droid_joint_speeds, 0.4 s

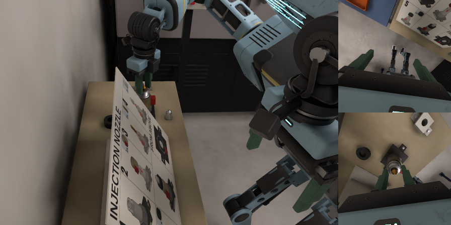R joints -5 122 36 113 -68 78 -88, 452 -359 113, -1 -1 -100, -79 -61 2, 36. L joints 158 39 -86 105 127 -108 73, 397 171 311, 0 0 -100, 0 -100 0, 110. Torso joints 358. Base. Camera 663 355 636, -30 -70 -64, -94 34 7

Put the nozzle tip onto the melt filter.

[0.04, -0.06, 0.12, 0.07, 0.01, 0.14, -0.35, 0.57, 0.00, 0.00, 0.00, 0.00, 0.00, 0.00, 0.00, 0.00, 0.001, 0.000, 0.000, 0.000]
